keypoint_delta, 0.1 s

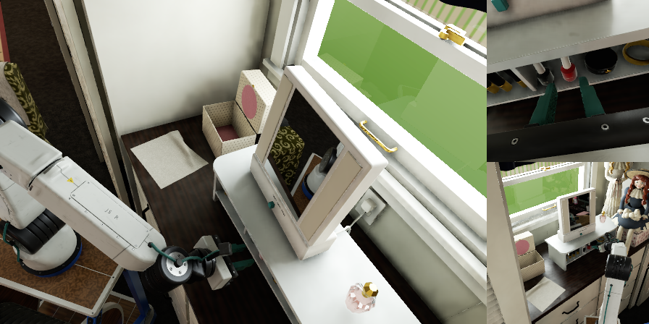R 87 745 346, 76 50 41, 48 0 -88, 33. Camera 1895, 8 75 66, 99 -11 0

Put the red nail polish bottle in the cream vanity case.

R517504510
